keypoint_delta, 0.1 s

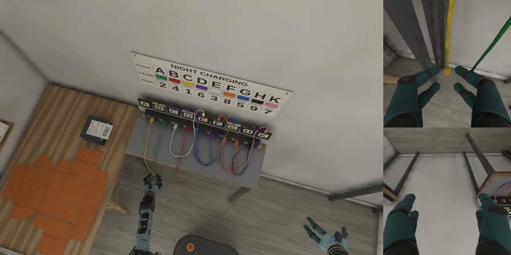R 509 1171 0, 16 82 55, -96 0 28, 112, tips 19 -66 131, 19 66 131, -19 66 131, -19 -66 131. L -234 1735 288, 4 61 79, 100 -2 -4, 26, tips 19 21 131, 19 -21 131, -19 -21 131, -19 21 131. Base. Camera 2227, 0 94 33, 100 0 0

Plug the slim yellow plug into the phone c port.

R500500500500500500500500500t500500500i500500500m500500500r500500500 L500500500495500500505500500t500495500i500504500m500505500r500495500 B500500500
